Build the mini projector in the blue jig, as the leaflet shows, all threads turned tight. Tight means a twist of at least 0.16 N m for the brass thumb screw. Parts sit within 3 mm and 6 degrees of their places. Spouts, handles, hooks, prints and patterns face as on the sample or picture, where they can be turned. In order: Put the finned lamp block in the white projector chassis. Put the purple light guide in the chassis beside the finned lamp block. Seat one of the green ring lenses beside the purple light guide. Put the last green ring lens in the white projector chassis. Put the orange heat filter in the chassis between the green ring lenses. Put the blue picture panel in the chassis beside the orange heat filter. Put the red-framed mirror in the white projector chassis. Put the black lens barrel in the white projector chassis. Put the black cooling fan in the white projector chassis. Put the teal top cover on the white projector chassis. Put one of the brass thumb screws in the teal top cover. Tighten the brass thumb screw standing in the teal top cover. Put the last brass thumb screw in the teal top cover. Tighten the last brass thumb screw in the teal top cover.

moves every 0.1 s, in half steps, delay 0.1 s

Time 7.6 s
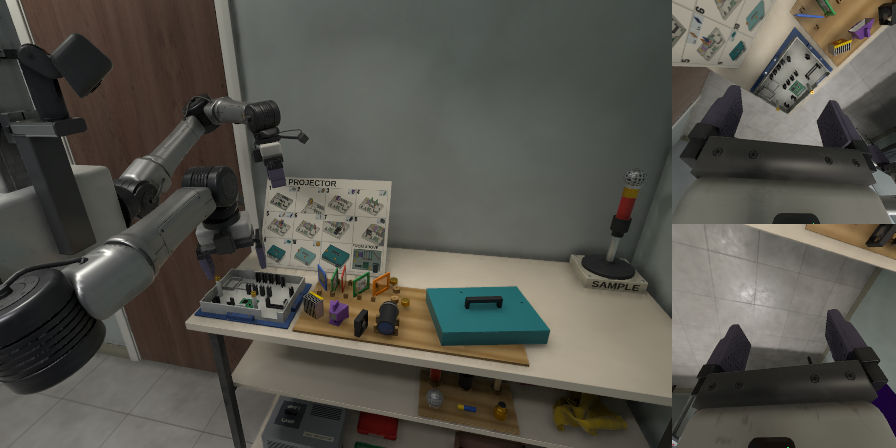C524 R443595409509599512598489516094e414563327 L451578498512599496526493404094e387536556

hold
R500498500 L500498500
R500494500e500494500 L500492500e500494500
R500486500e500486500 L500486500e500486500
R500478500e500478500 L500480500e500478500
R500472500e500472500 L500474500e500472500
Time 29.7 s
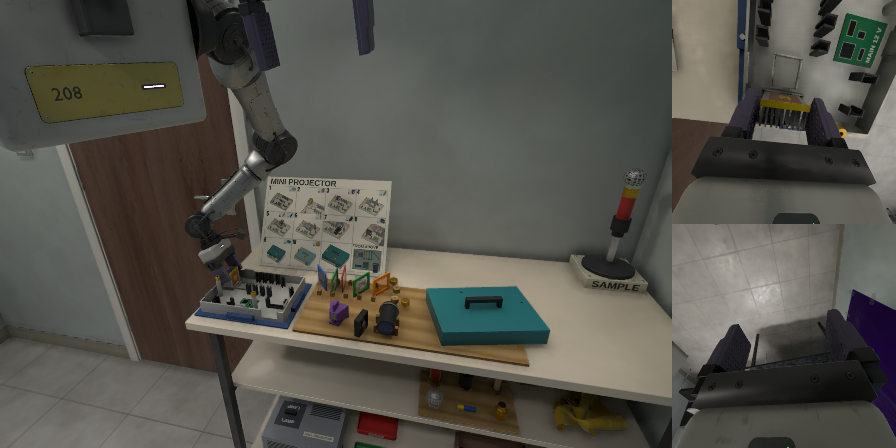C524 R491500353513599508597489477094e433468288 L411647489542590489475500403058e450552513

L504452498500498500500
L512434493500494500500
L536440477500482500500
L560458462500472500500
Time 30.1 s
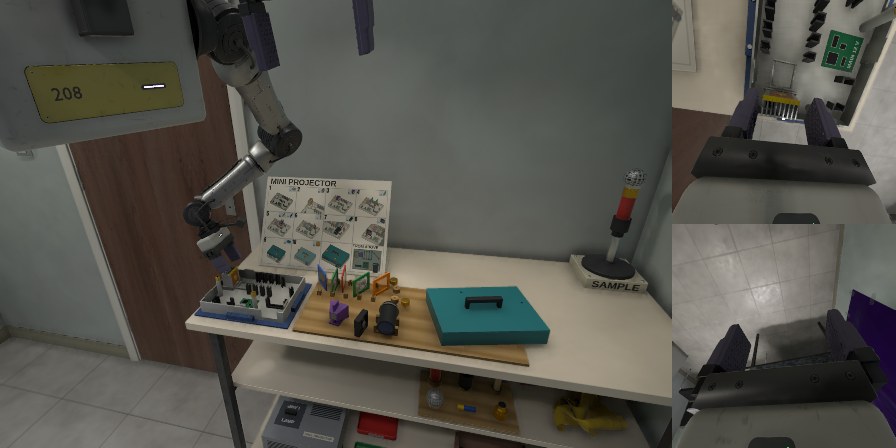C524 R491500353513599508597489477094e433468288 L414636487542590492481500402058e455546518

L573478451499466498500
L575488452501464497500
L573494451500462500500e534500488
L575494450500462500500
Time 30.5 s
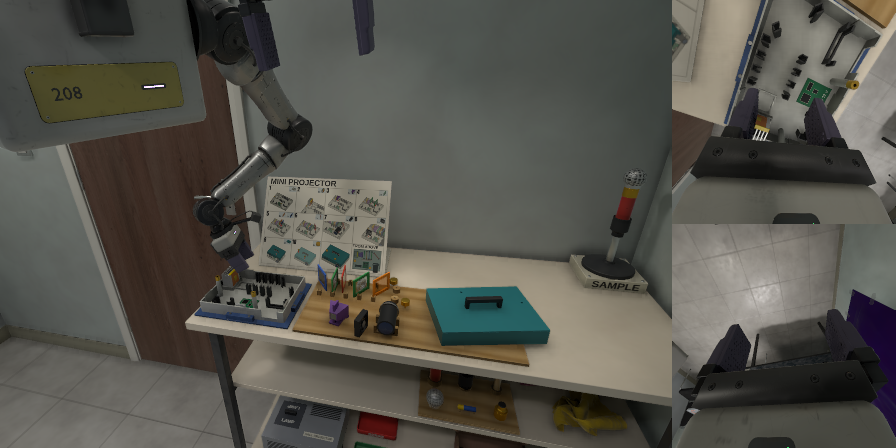C524 R491500353513599508597489477094e433468288 L428632478543590502504501400058e461545518

L577494451499464498500
L574494453499464498500
L574494453500464500500
L573494451500464500500
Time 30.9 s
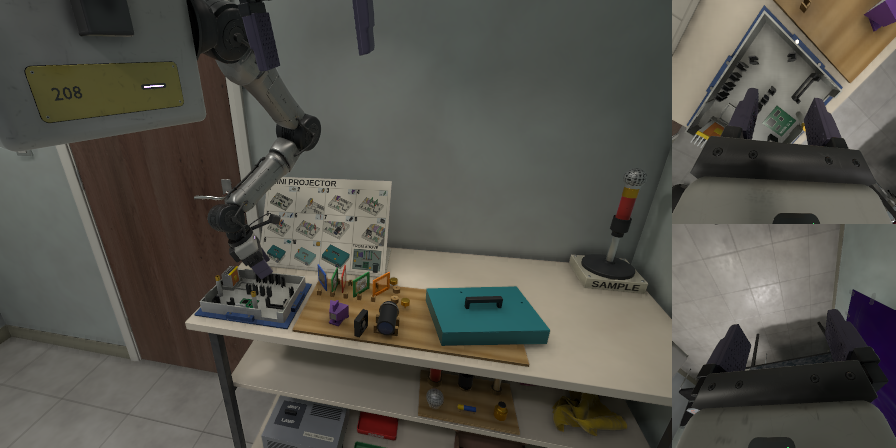C524 R491500353513599508597489477094e433468288 L446631466541590515535500406058e469545514

L575494450499464498500
L573494451500462500500
L573494451500462500500
L573492451500464500500
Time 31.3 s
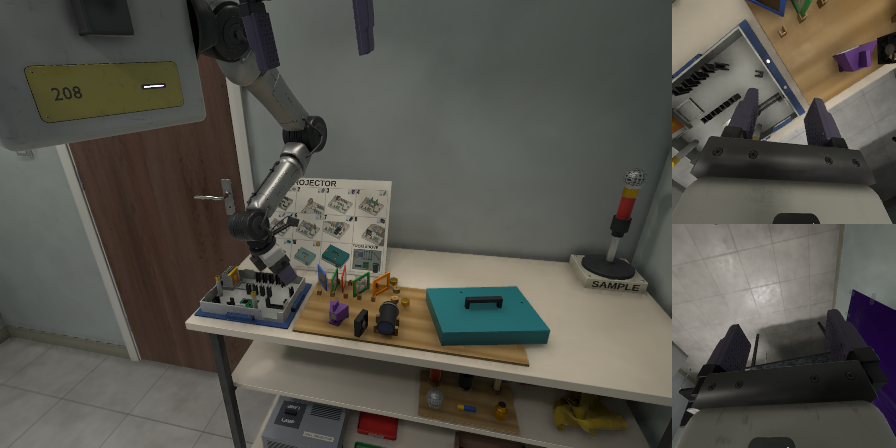C524 R491500353513599508597489477094e433468288 L460630457536590525557500418058e472547511

L573494451500464500500
L573494451502464499500
L571494452501464497500
L570496454499464498500e523518460
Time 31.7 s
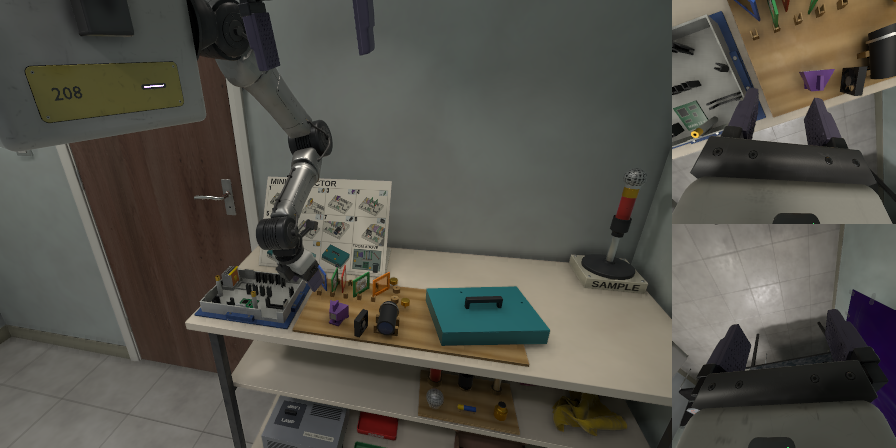C524 R491500353513599508597489477094e433468288 L477628445527590535579500439058e477552502

L564512467500470500500
L555528482500478500500
L532534498500486500500
L516530507
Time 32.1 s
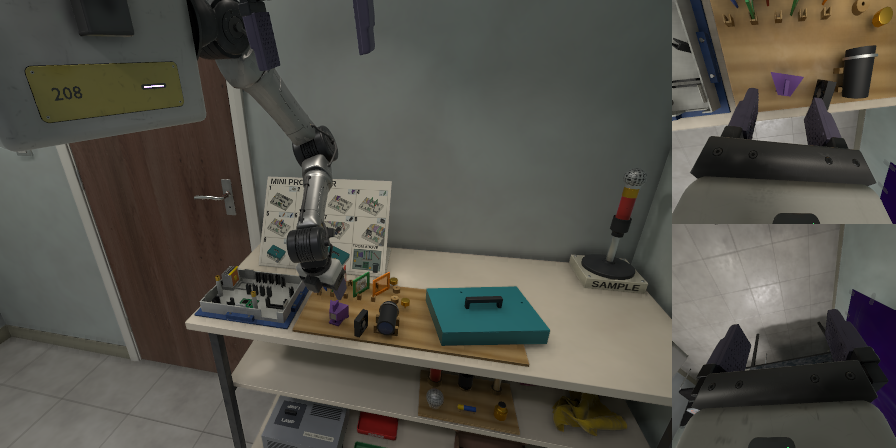C524 R491500353513599508597489477094e433468288 L489633441520590539589500454058e480555496

L506518509
hold
hold
hold
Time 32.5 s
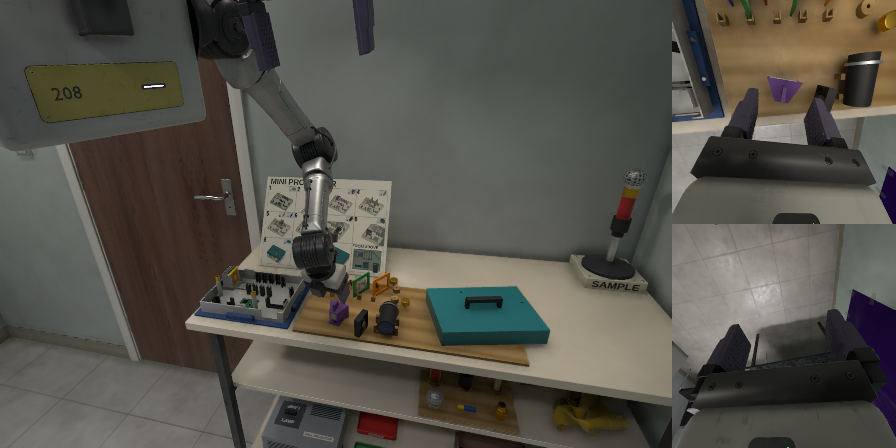C524 R491500353513599508597489477094e433468288 L489635442520590539589500454058e480555496

hold
L504512505498500501466
L508522510
L508530514
L507534512
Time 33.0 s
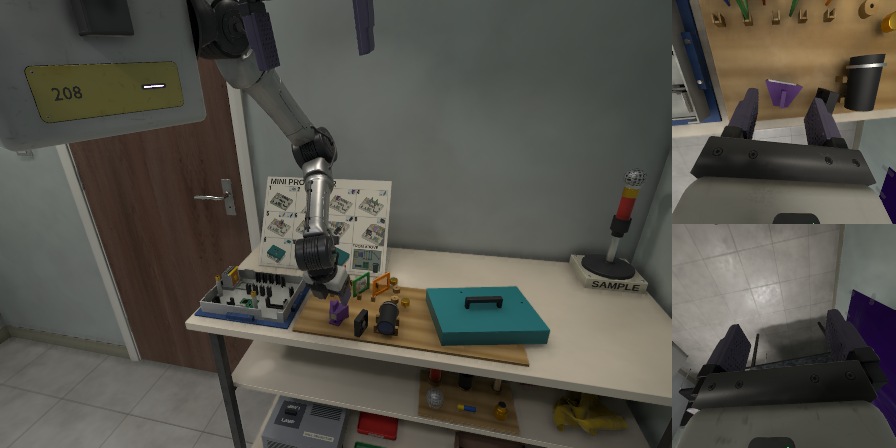C524 R491500353513599508597489477094e433468288 L491639444520590539589500454052e479555496

L505530511
L506520509
L502510506
hold
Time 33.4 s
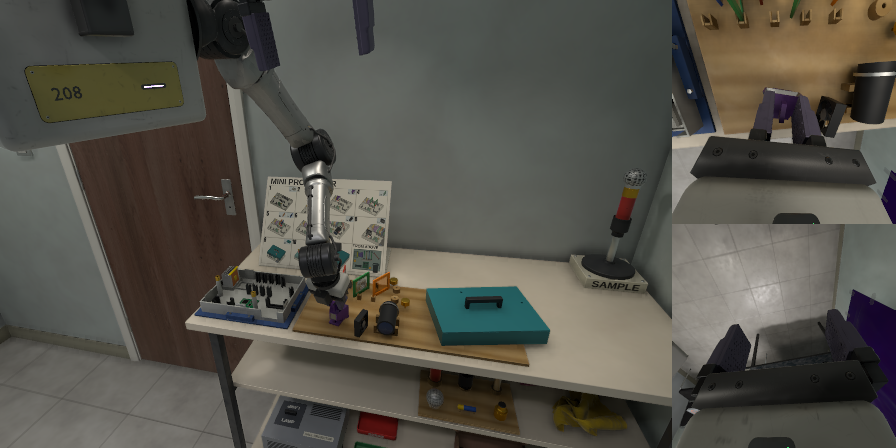C524 R491500353513599508597489477094e433468288 L492644445520590539589500454024e479556495

hold
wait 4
L503500501
hold
hold
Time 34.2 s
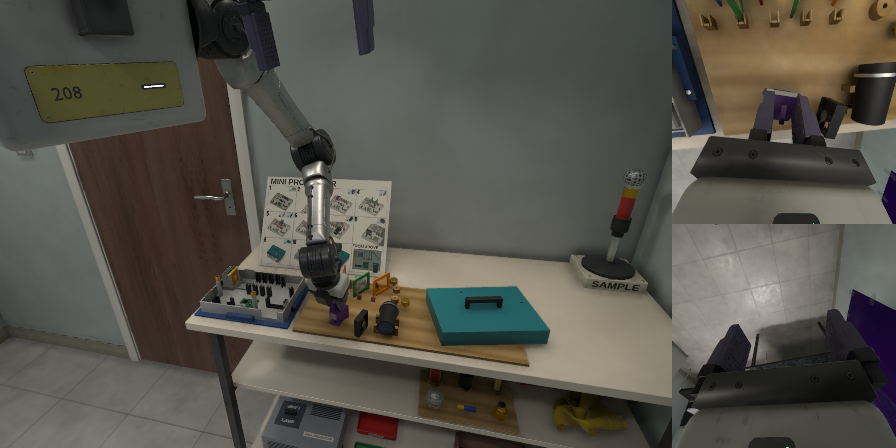C524 R491500353513599508597489477094e433468288 L492644446520590539589500454024e479556495

hold
L500498500500500500476
hold
L500500500
hold
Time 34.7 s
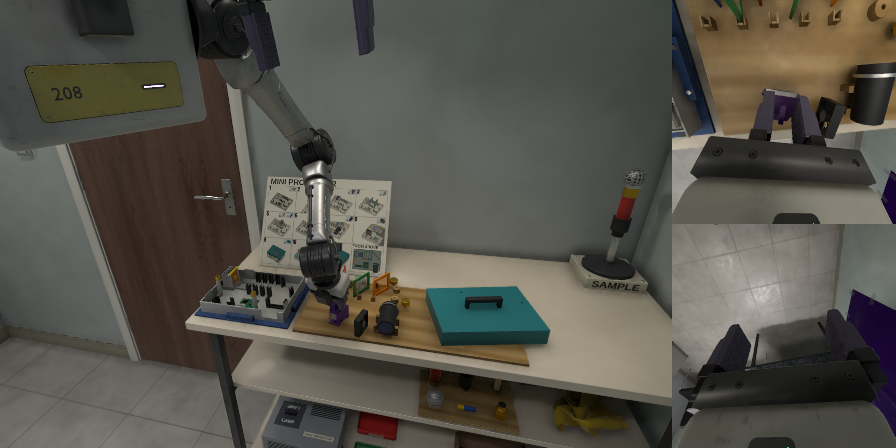C524 R491500353513599508597489477094e433468288 L492644446520590539589500454021e479556495

hold
hold
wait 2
L500498500
L500484500
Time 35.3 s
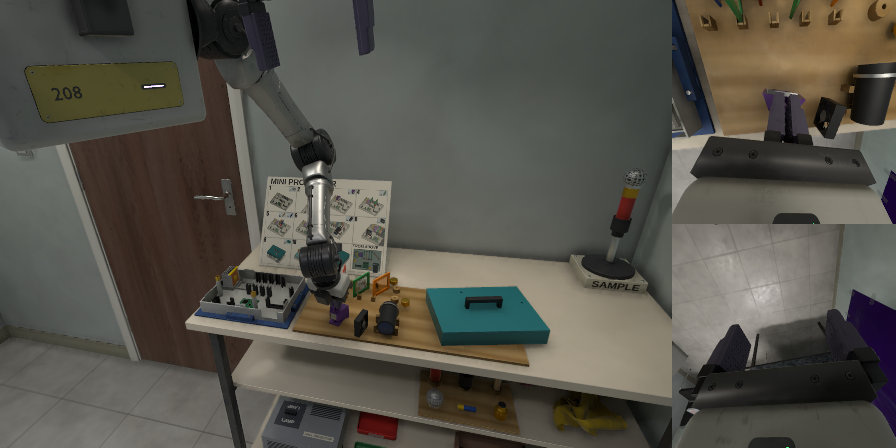C524 R491500353513599508597489477094e433468288 L492644446520590539589500454004e479556495

L498466501500502500500
L488448507500508500500
L474438517500514500500
L454456530500524500500
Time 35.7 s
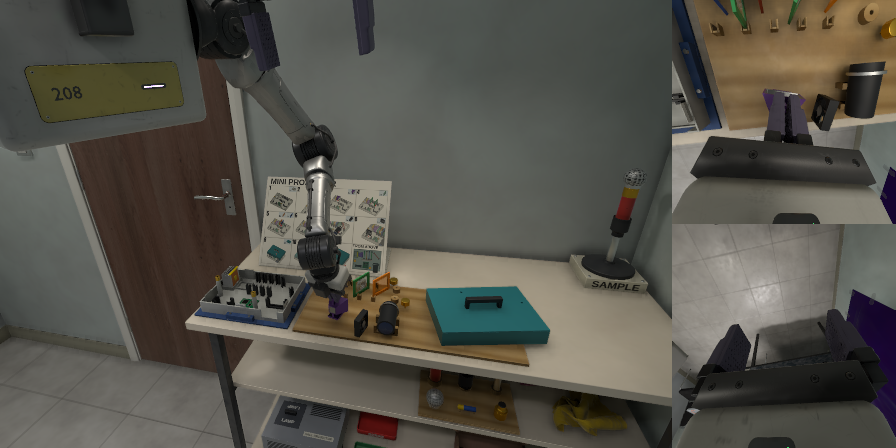C524 R491500353513599508597489477094e433468288 L491637446521590538588500452004e480553499

L440480538500534500500
L429494542500538500500
L431496543500538500500
L431496543500540500500
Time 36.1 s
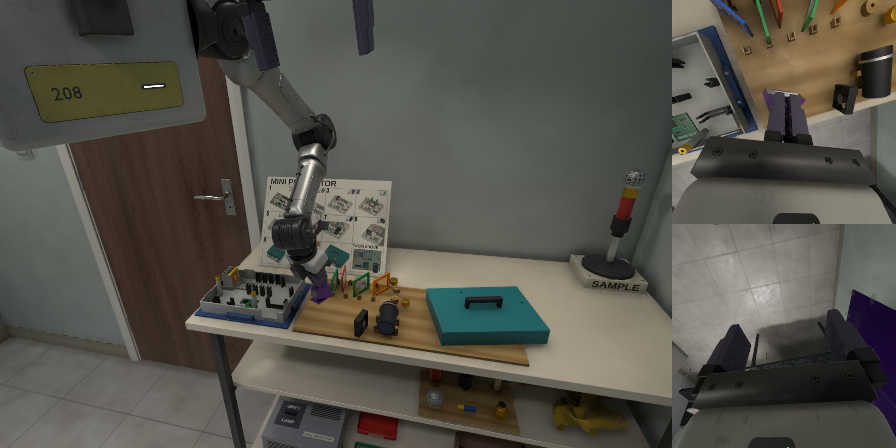C524 R491500353513599508597489477094e433468288 L477631454530590531572500431004e478545509

L430498541500540500500
L430498541500538500500
L430498541500538500500
L430496541500538500500
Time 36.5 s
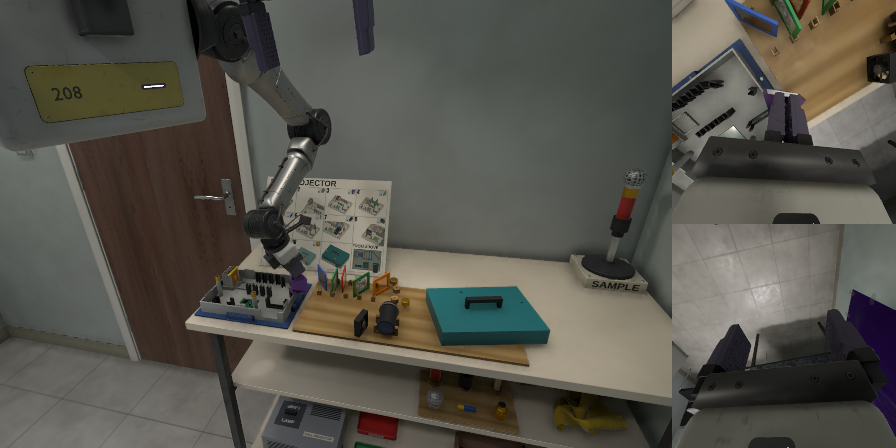C524 R491500353513599508597489477094e433468288 L464630462537590522552500415004e475542513

L430498539500538500500
L430498541500538500500
L429498542500538500500
L429496542500538500500
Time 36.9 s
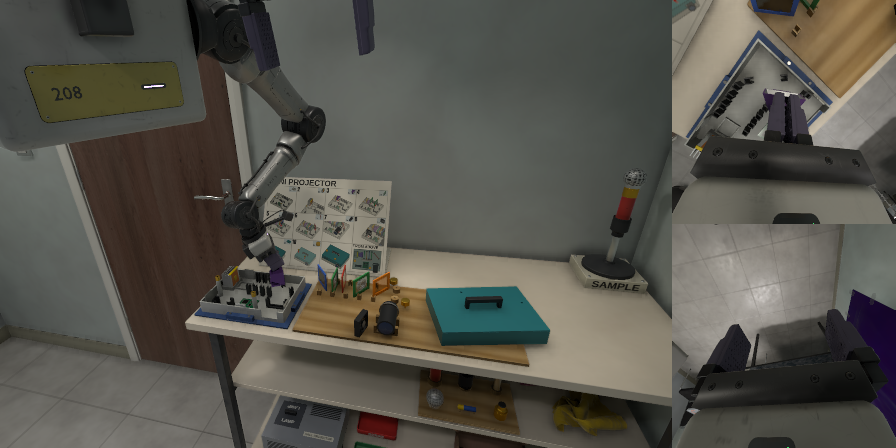C524 R491500353513599508597489477094e433468288 L447629472542590509522499402004e469539519

L430496539500538500500
L430496539500538500500
L430500539500538500500e478504505
L433512538502536499500
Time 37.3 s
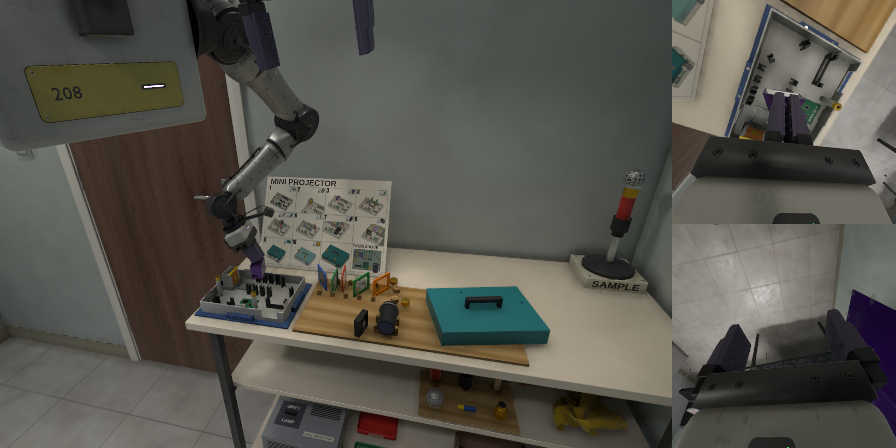C524 R491500353513599508597489477094e433468288 L432629481544590497494499400004e464539521

L444526532500530500500
L464538519500518500500
L488544507
L500538500
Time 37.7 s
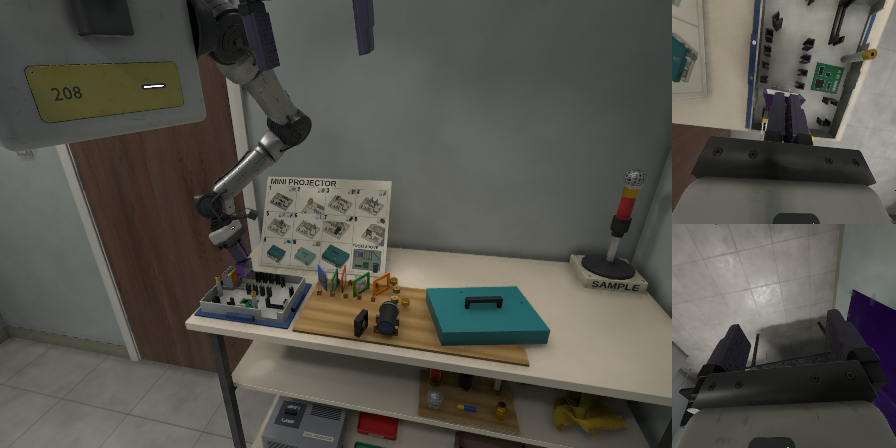C524 R491500353513599508597490477094e433468288 L422635487543590489475500403004e459543520

L502526499501500502500
hold
hold
L500500500
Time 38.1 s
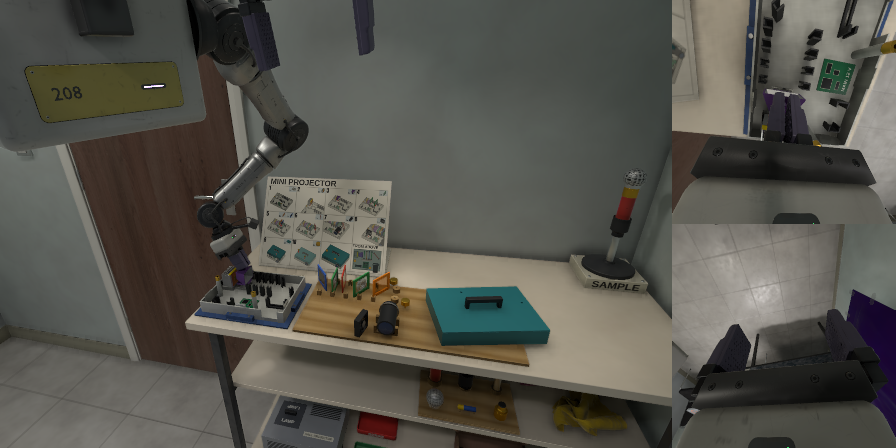C524 R491500353513599508597489477094e433468288 L422639486542590489475500403004e458545518

hold
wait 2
L500502500
L499506498
L499510498
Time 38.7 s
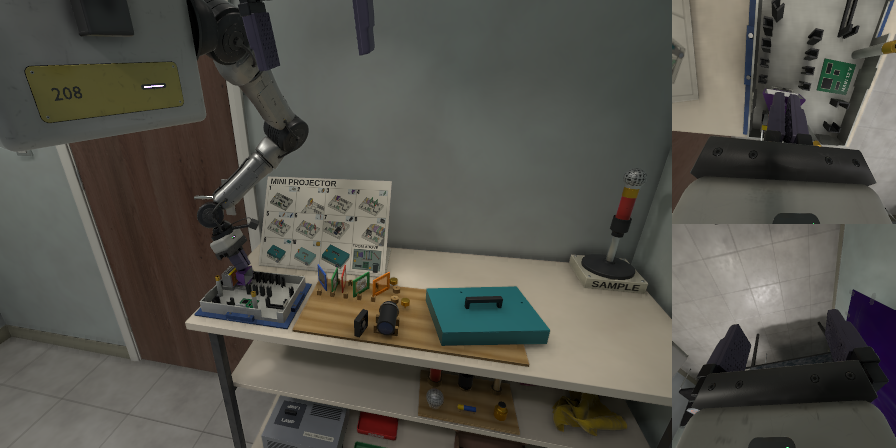C524 R491500353513599508597489477094e433468288 L422640486542590489475500403004e458545518

L500512500502498499500
L501512502
L500512500
L500510500
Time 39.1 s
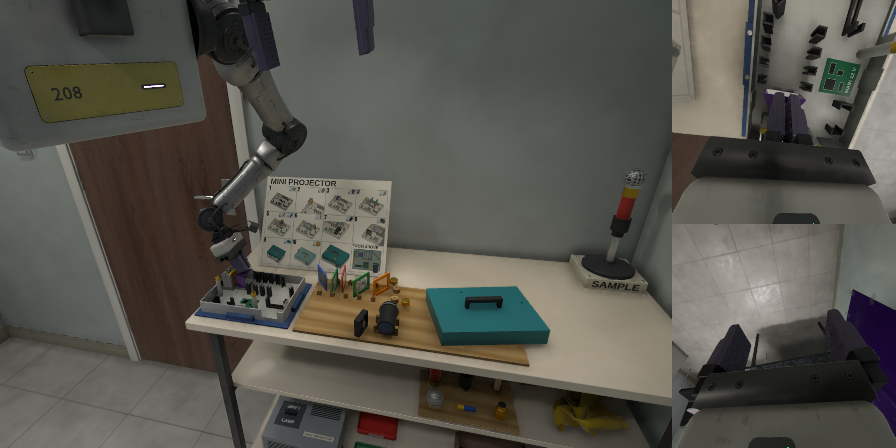C524 R491500353513599508597489477094e433468288 L422642486543590490476501403004e457546518

L500506500
hold
hold
L500500500
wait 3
L500500500500500500514
hold
hold
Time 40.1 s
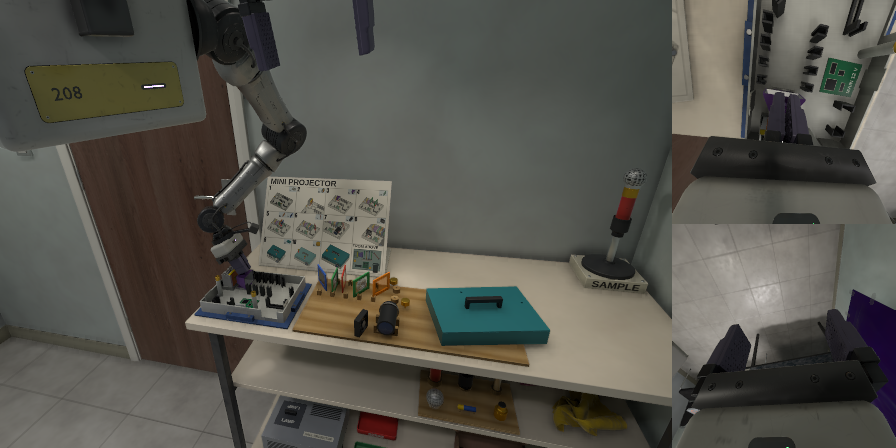C524 R491500353513599508597489477094e433468288 L422643486543590490476500403004e457547517

hold
hold
hold
L500498500
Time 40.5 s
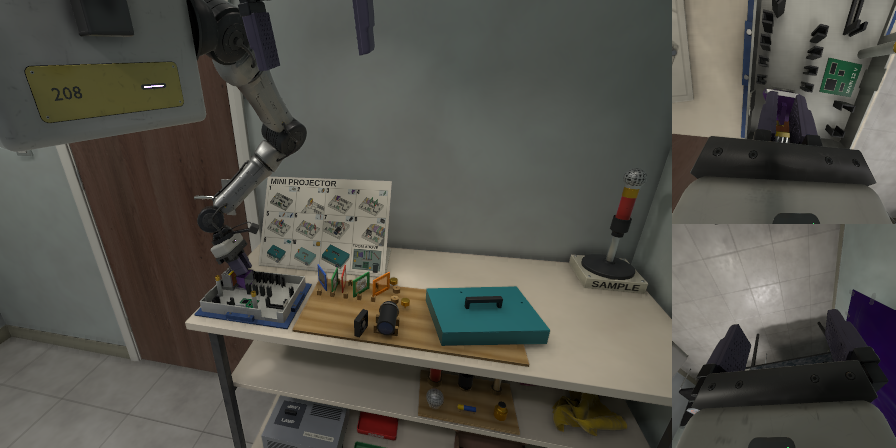C524 R491500353513599508597489477094e433468288 L422643486543590490476500403018e457547517

L500488500
L500474500
L510456498500494500500
L524446496499484498500
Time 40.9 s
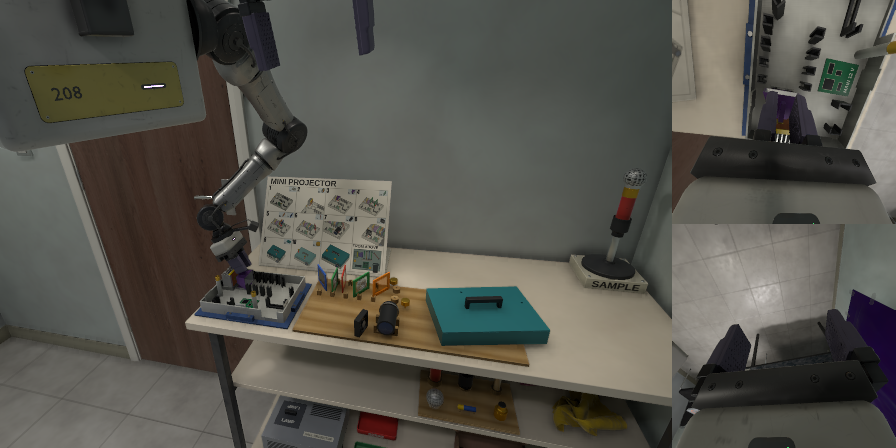C524 R491500353513599508597489477094e433468288 L422639486543590490476500403018e459544519

L541458494499474498500
L549478493500468500500
L556490490500464500500
L557494492500462500500
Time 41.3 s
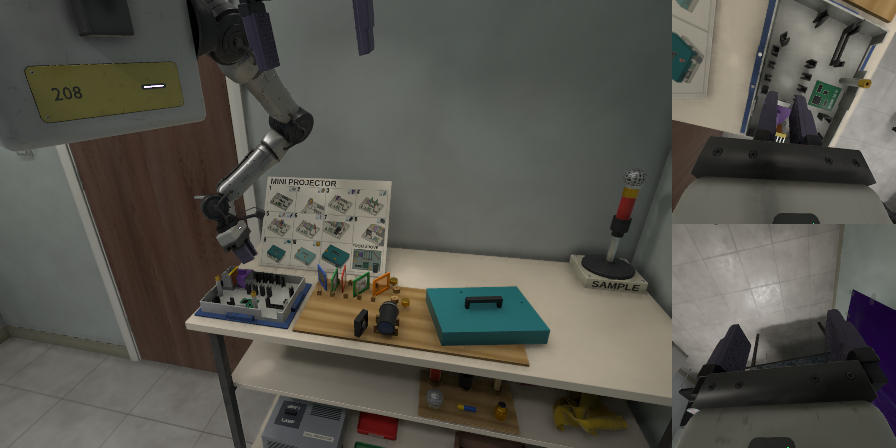C524 R491500353513599508597489477094e433468288 L429632485544590497493500400018e463539521

L557496492500462500500
L557496492500462500500
L557496492499462498500
L555494491499462498500
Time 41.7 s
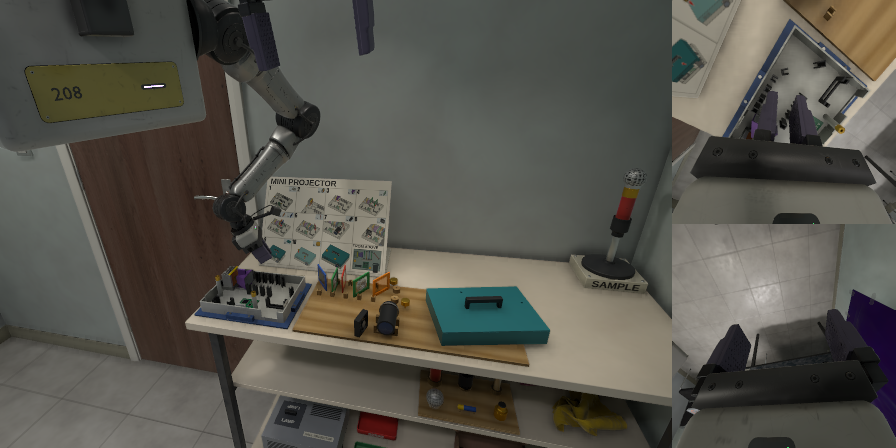C524 R491500353513599508597489477094e433468288 L443630483542590511525500403018e469536522

L555494491500464500500
L557496492500464500500
L556496490500462500500
L555494491500462500500
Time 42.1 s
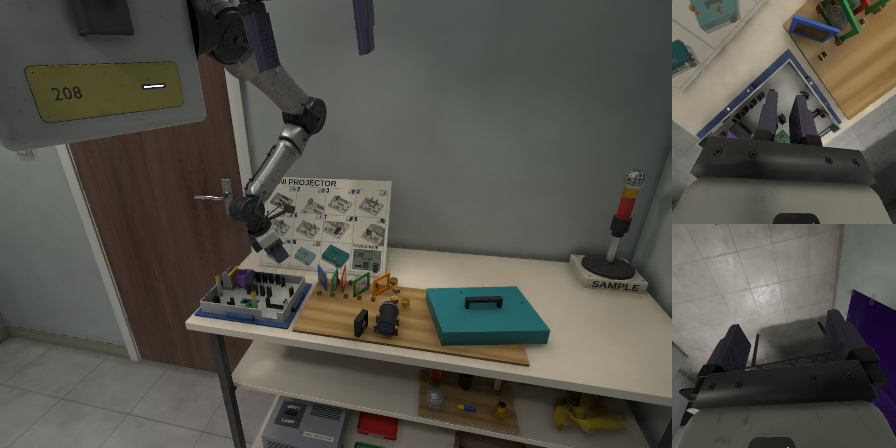C524 R491500353513599508597489477094e433468288 L455629481538590522551500414018e474534521

L555494491500464500500
L555496491500464500500
L555496491500462500500e529492491
L555494491500462500500
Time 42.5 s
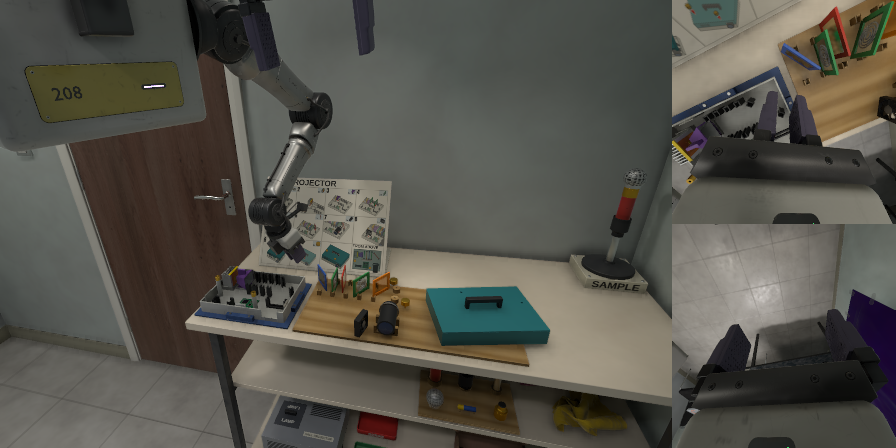C524 R491500353513599508597489477094e433468288 L467628479530590532572500431018e479532520

L555494491500462500500
L553496491500464500500
L555498491500464500500
L553500491500464500500
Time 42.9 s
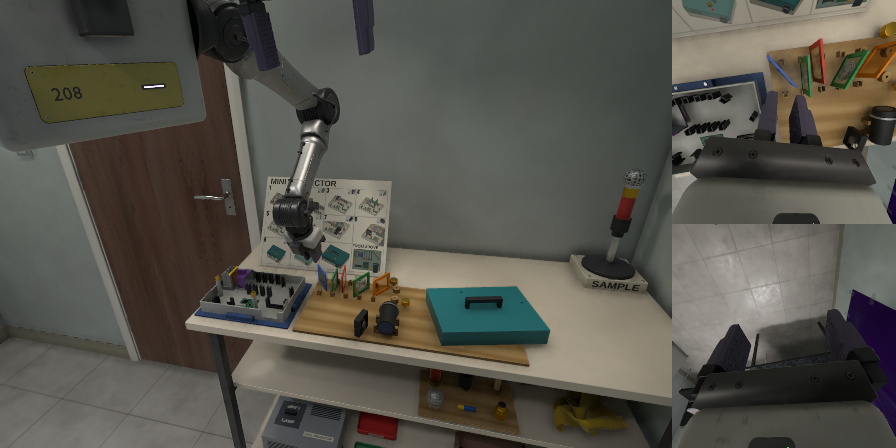C524 R491500353513599508597489477094e433468288 L479627477520590539589500454018e483531518

L549512497500468500500
L542528507500474500500
L526534511500484500500
L512530513
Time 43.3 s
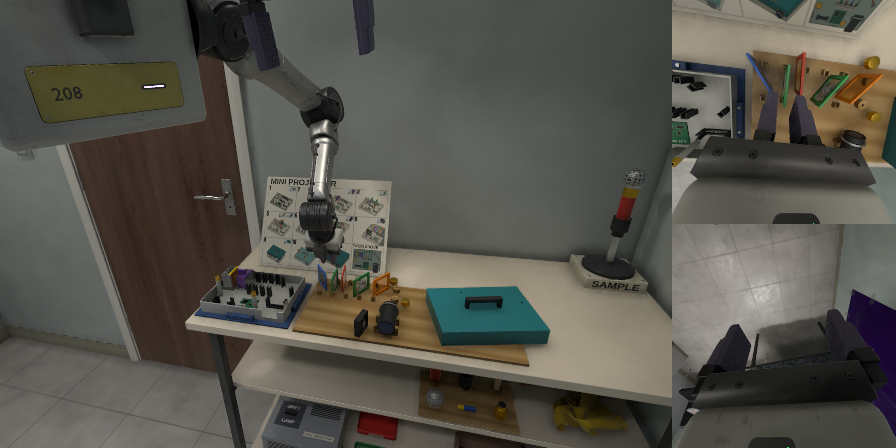C524 R491500353513599508597489477094e433468288 L488631478511590543597500474018e485533516

L502518510
L500506504
hold
hold
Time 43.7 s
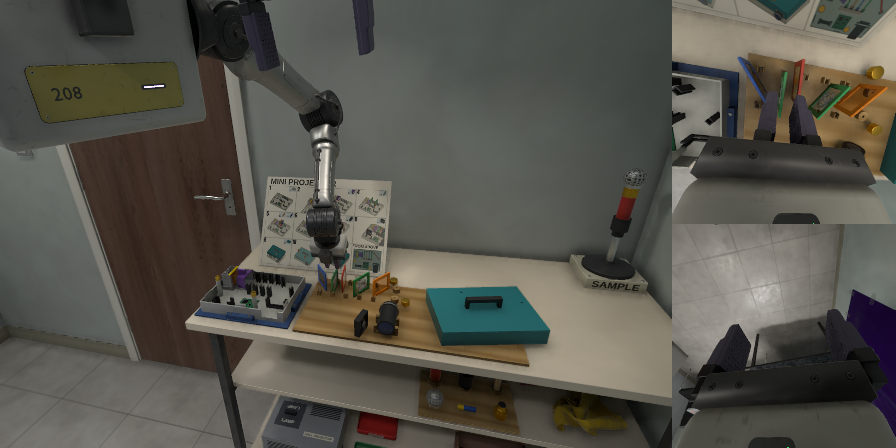C524 R491500353513599508597489477094e433468288 L489634479511590543597500475018e484533515

hold
L500500500500500500495
hold
hold
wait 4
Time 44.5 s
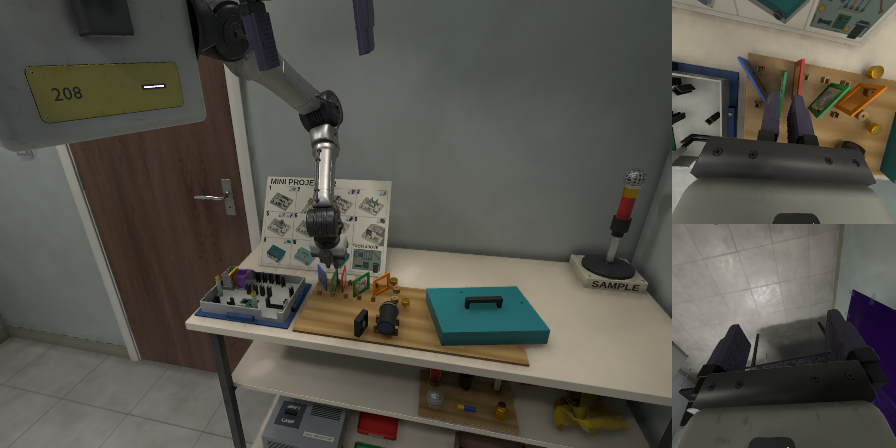C524 R491500353513599508597489477094e433468288 L489634479511590543597500475013e484533515

L500510504499498498500
L501522508498498496500
L503532514498498496500
L504534516
L503530514
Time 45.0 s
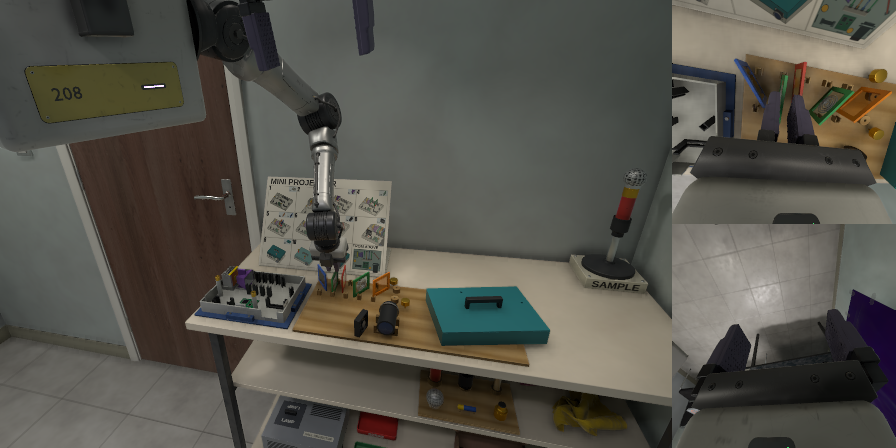C524 R491500353513599508597489477094e433468288 L490639481512590542597498477013e482536515

L502522510
L502510506
hold
L500500500
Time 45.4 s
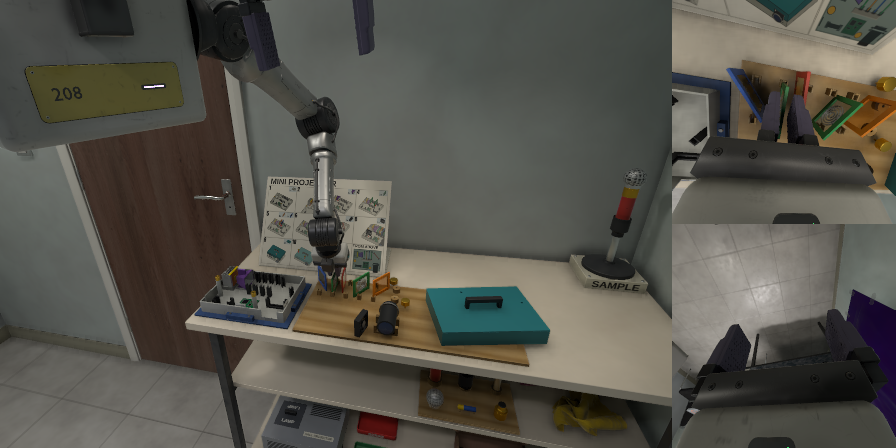C524 R491500353513599508597489477094e433468288 L490643483512590542597498477013e481537514

hold
L500500500500500500487
hold
hold
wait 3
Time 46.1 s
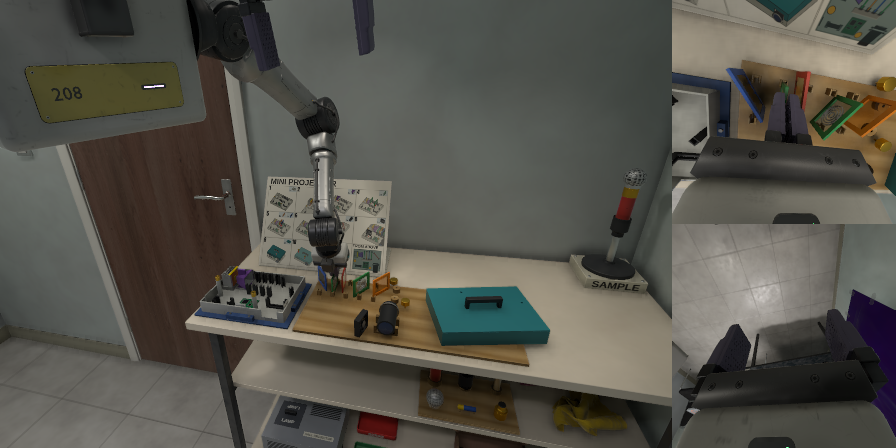C524 R491500353513599508597489477094e433468288 L490643483512590542597498477002e481537514

L500498500
L500486500
L500470500
L501446502
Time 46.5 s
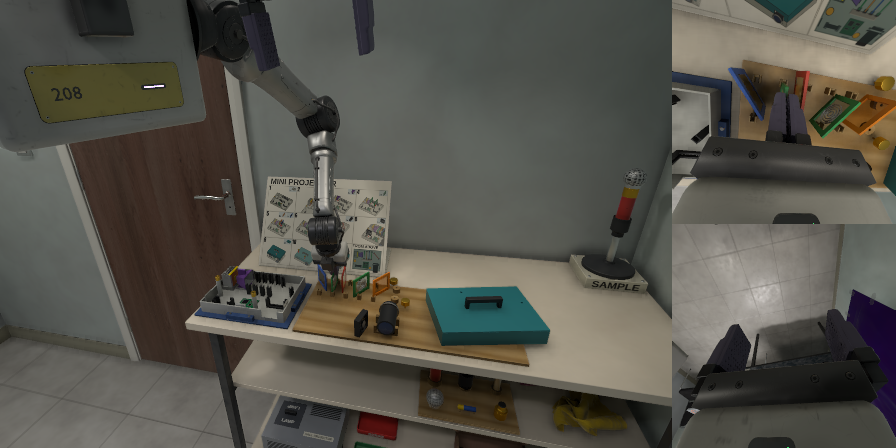C524 R491500353513599508597489477094e433468288 L490640483512590542597498477002e482535515

L498426501
L486418503
L469420504
L440442507
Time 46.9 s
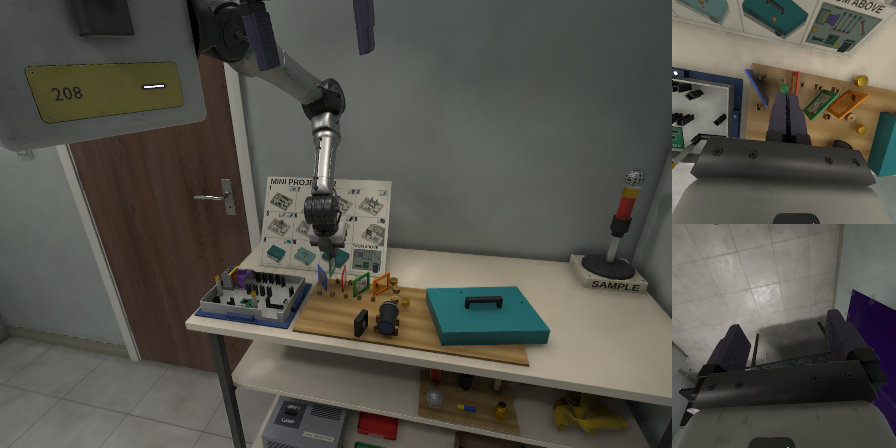C524 R491500353513599508597489477094e433468288 L487624483512590542597498477002e487523520

L412472508
L393498507501500502500
L389508509
L390510510
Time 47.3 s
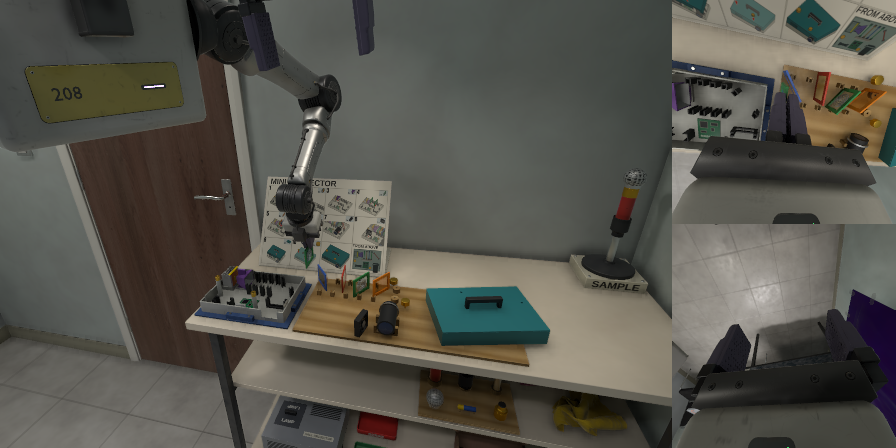C524 R491500353513599508597489477094e433468288 L466621485512590542597498477002e481525523

L389512509501502502500
L389512509
L389512509
L395512508499500503500
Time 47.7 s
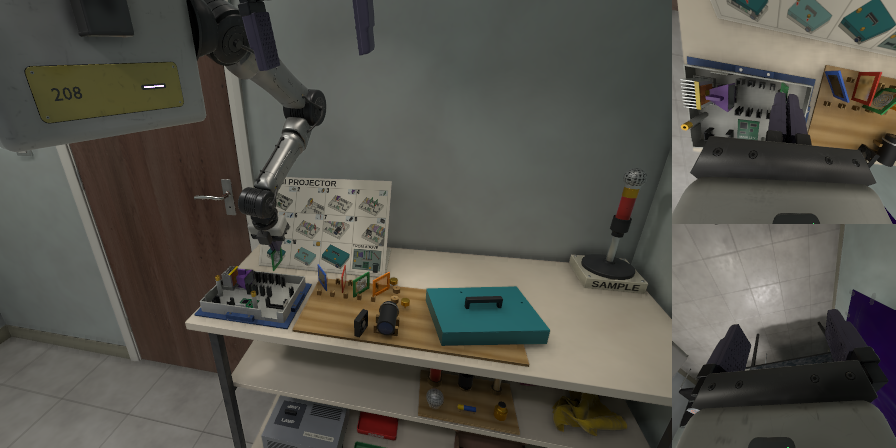C524 R491500353513599508597489477094e433468288 L442623487512590542597499476002e469532524

L405514506
L437526504
L468538502
L492536501
